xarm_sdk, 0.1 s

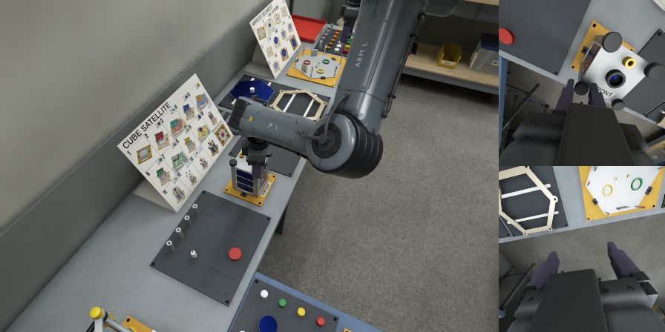R 170 -440 278, 0 0 -100, 0 -100 0, 94. L 247 314 150, 0 0 -100, 31 -95 0, 30. Base. Camera 21 858 862, 27 -59 -76, -90 -43 0
right.set_servo_cartesian([170.2, -440.4, 277.9, -179.9, -0.1, 0.1])
right.set_gripper_position(850)
left.set_servo_cartesian([246.9, 314.3, 150.5, 179.8, 0.2, 17.9])
left.set_gripper_position(276)
base.move(0.0, 0.0, 0.0)

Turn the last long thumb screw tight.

left.set_servo_cartesian([246.5, 314.3, 150.5, 179.8, 0.2, 17.8])
left.set_gripper_position(4)
base.move(0.1, 0.0, 0.0)
